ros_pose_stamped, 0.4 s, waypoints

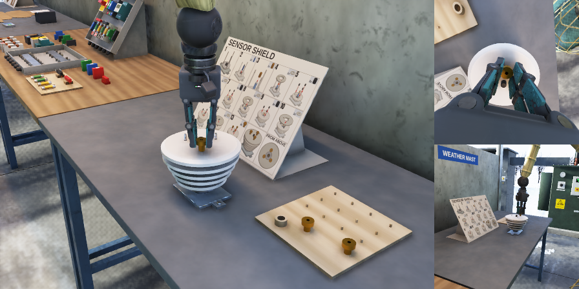R 590 -361 167, 0 0 -100, -46 89 0, 21. Camera -137 -812 555, 78 44 -43, 49 -87 0
pose: {position: {x: 0.5899, y: -0.3613, z: 0.1667}, orientation: {x: -0.236, y: 0.972, z: -0.001, w: 0.001}}
gripper: {position: 0.0208}

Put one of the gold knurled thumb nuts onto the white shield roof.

pose: {position: {x: 0.5896, y: -0.3608, z: 0.1664}, orientation: {x: -0.482, y: 0.876, z: 0.000, w: 0.001}}
gripper: {position: 0.0330}
